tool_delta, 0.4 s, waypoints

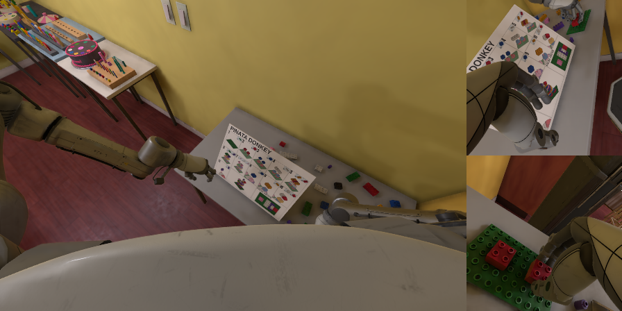R 343 814 51, 0 100 0, -65 0 -76, 25, tips 15 29 134, 25 70 136, 6 71 135, -11 46 60. L -133 653 265, 0 100 0, -100 0 -7, 42, tips 14 -22 134, 26 -80 135, 7 -80 135, -11 -43 71. Base. Camera 851, 0 87 50, 100 0 0

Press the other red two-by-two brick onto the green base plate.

R499499509500501502485t503532488i498482494m500486494r500499500 L500500500500500500501t500500500i500500500m500500500r500500500 B500500500
